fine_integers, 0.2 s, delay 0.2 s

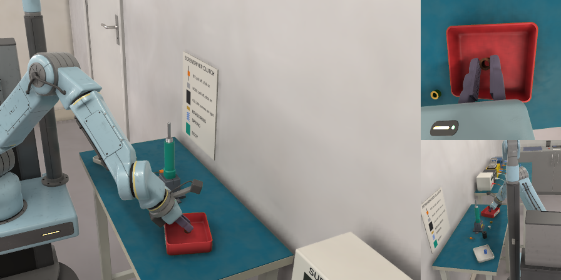R 524 425 43, 7 63 -77, 99 -12 -1, 15. Base. Camera 1323 72 669, -81 42 -41, 44 90 3
52431,42499,4284,-19450,-17134,-6844,1536,0,0,0

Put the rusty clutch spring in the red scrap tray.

52416,42463,2604,-19446,-17142,-6847,0,-22,1,0
